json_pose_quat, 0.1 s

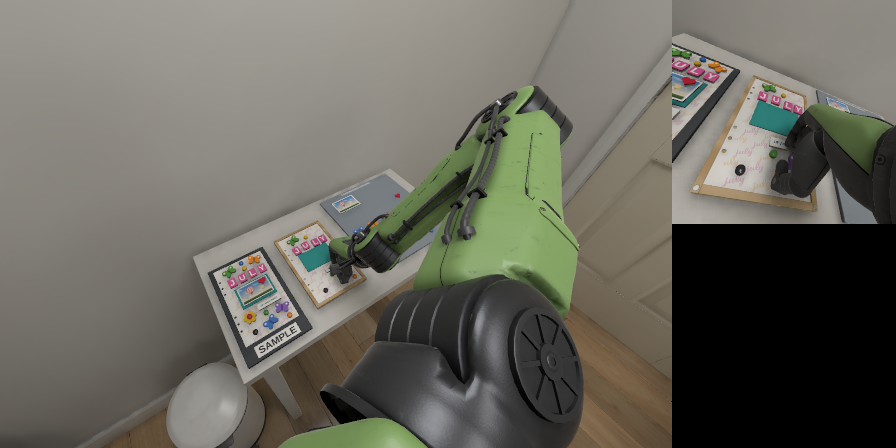R 343 -370 3, 4 15 -99, 86 -52 -4, 12, tips 17 28 107, 18 66 107, 6 43 74, -10 40 66. Base. Head -51 48. Camera 99 -62 624, 42 -52 -75, -78 -63 0
{"arm": {"position": [0.343, -0.370, 0.003], "rotation": [0.055, -0.869, -0.489, -0.055], "gripper": 0.012, "thumb": [0.017, 0.028, 0.107], "index": [0.018, 0.066, 0.107], "middle": [0.006, 0.043, 0.074], "ring": [-0.010, 0.040, 0.066]}, "base": [0.000, 0.000, 0.000], "head": [-0.893, 0.841]}

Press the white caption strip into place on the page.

{"arm": {"position": [0.343, -0.370, 0.001], "rotation": [0.060, -0.869, -0.489, -0.050], "index": [0.018, 0.066, 0.108]}, "head": [-0.891, 0.841]}
